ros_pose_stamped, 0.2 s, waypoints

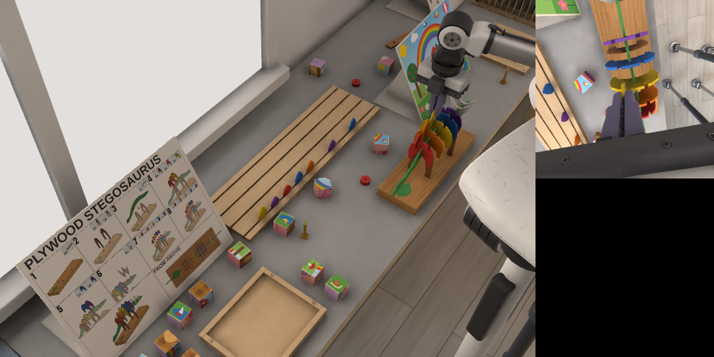R 566 -178 200, -1 0 -100, -96 -26 1, 3. Base. Camera -103 800 1232, 53 -38 -75, -59 -81 -1
pose: {position: {x: 0.5657, y: -0.1775, z: 0.1998}, orientation: {x: 0.795, y: -0.606, z: -0.004, w: 0.002}}
gripper: {position: 0.0028}
base: {forward: 0.0000, left: 0.0000, turn_left: 0.000}

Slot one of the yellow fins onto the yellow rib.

pose: {position: {x: 0.5658, y: -0.1775, z: 0.1939}, orientation: {x: 0.795, y: -0.606, z: 0.001, w: -0.003}}
gripper: {position: 0.0178}
base: {forward: -0.0002, left: -0.0001, turn_left: 0.000}
